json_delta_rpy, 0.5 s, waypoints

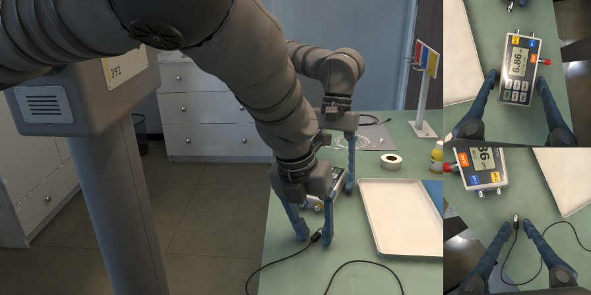R 482 -104 19, 19 12 -97, 94 -29 14, 29. L 501 86 24, -10 -33 -94, -95 30 0, 95. Camera 490 -672 489, -26 86 -44, 96 25 -9

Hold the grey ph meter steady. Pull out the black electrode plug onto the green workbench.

{"right": {"position": {"x": -6.3, "y": 0.5, "z": 16.0}, "rotation": {"roll": 0.0, "pitch": 0.2, "yaw": 0.0}}, "left": {"position": {"x": 1.4, "y": 2.5, "z": 18.0}, "rotation": {"roll": 0.0, "pitch": -0.2, "yaw": 0.0}}}
